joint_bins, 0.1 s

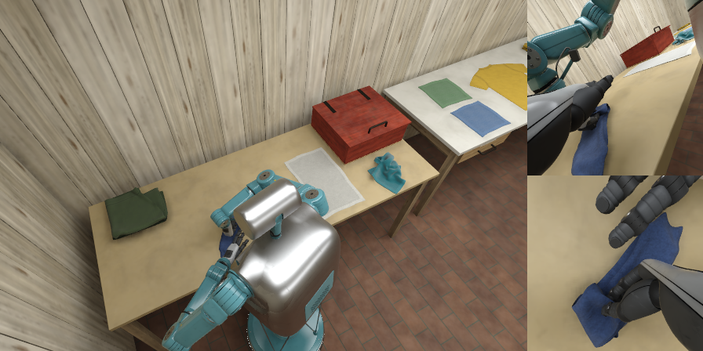R joints 73 11 -97 88 58 -93 -34, 432 -100 829, 34 -73 -59, -25 54 -81, 2, tips 16 36 126, 21 53 126, 8 53 126. L joints 30 47 -74 127 27 -24 24, 283 1 849, -1 -48 -88, -49 77 -41, 29, tips 56 -104 74, 27 -144 96, 4 -153 102. Torso joints 319. Base. Camera -281 397 2299, 43 -44 -78, -75 -66 -4

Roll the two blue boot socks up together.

128 129 128 129 128 128 128 0 126 115 135 129 139 132 128 135 131 128 128 128 128 128 128 128 78 128 128 128 128 128 128 128 128 128 128 128 128 128
